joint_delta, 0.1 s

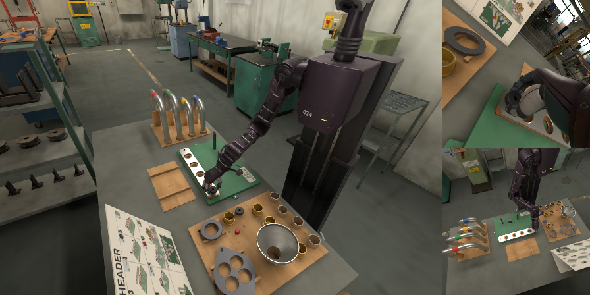R joints -8 23 -12 112 -3 -69 41, 406 -221 48, 0 1 -100, 94 -33 0, 26, tips 12 19 104, 20 57 106, 5 58 105, -8 35 47, -18 35 43. Torso joints 762. Base. Camera 785 266 741, -53 -60 -60, -76 65 1

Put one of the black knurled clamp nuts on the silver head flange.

R518388529484342402619485t501507499i499496499m500496498r500500500l500500500 B500500500
